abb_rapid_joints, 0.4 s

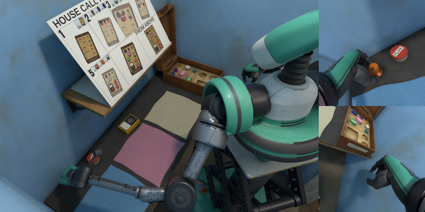R joints 5 20 -16 144 10 -97 6, 385 -149 120, 5 -13 -99, 94 35 0, 11, tips 15 28 125, 15 66 126, 6 43 74, -10 40 66, -21 39 60. L joints -42 31 73 82 69 -54 -13, 101 764 34, 9 -2 -100, -62 -78 -4, 27, tips 15 -17 124, 15 -75 125, 6 -43 74, -10 -40 66, -21 -39 59. Torso joints 234. Base. Camera -332 497 912, 64 -14 -76, -24 -97 -3
T_ROB_R: MoveAbsJ [5.0,20.1,-15.8,144.0,9.8,-97.5,5.5], vmax, fine, tool0;
T_ROB_R: g_MoveTo 11.1;
T_ROB_R: Set_thumb [14.8,28.4,124.7];
T_ROB_R: Set_index [15.4,65.6,125.9];
T_ROB_R: Set_middle [6.4,43.3,74.1];
T_ROB_R: Set_ring [-9.6,39.9,66.0];
T_ROB_R: Set_little [-20.9,38.8,60.0];
T_ROB_L: MoveAbsJ [-41.9,30.8,73.2,82.4,68.8,-53.8,-13.0], vmax, fine, tool0;
T_ROB_L: g_MoveTo 27.1;
T_ROB_L: Set_thumb [14.7,-17.3,124.3];
T_ROB_L: Set_index [15.1,-75.4,125.3];
T_ROB_L: Set_middle [6.3,-43.5,74.2];
T_ROB_L: Set_ring [-9.8,-40.2,65.6];
T_ROB_L: Set_little [-21.5,-39.3,59.4];
Set_torso [234.0];
Set_base [0.0,0.0,0.0];

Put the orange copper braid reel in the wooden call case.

T_ROB_R: g_MoveTo 11.3;
T_ROB_R: Set_thumb [14.7,28.5,124.7];
T_ROB_R: Set_index [15.3,64.5,125.9];
T_ROB_R: Set_middle [6.4,43.5,73.6];
T_ROB_R: Set_ring [-9.6,40.0,65.3];
T_ROB_R: Set_little [-20.6,38.7,60.0];
T_ROB_L: g_MoveTo 9.3;
T_ROB_L: Set_thumb [16.2,-34.4,121.4];
T_ROB_L: Set_index [16.8,-58.0,122.0];
T_ROB_L: Set_middle [6.3,-43.5,70.1];
T_ROB_L: Set_ring [-9.8,-40.2,61.7];
T_ROB_L: Set_little [-20.4,-39.8,55.6];
